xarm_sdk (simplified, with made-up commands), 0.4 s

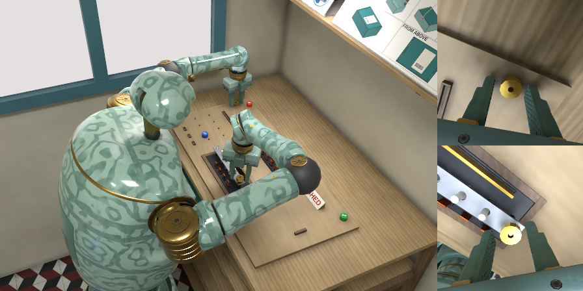R 416 50 73, -1 0 -100, 77 -63 -1, 38. L 615 477 28, 0 -1 -100, 98 18 0, 37. Base. Camera -89 -834 1080, 33 68 -65, 91 -41 2
right.set_servo_cartesian([415.8, 49.7, 73.2, -179.6, 0.4, 50.7])
right.set_gripper_position(293)
left.set_servo_cartesian([615.2, 476.7, 27.9, -179.8, 0.5, 100.5])
left.set_gripper_position(288)
base.move(0.0, 0.0, 0.0)

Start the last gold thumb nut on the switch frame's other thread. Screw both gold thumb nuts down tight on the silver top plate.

right.set_servo_cartesian([416.4, 49.8, 72.6, -179.6, 0.4, 50.7])
right.set_gripper_position(0)
left.set_servo_cartesian([615.2, 476.7, 26.5, -179.8, 0.5, 100.5])
left.set_gripper_position(2)
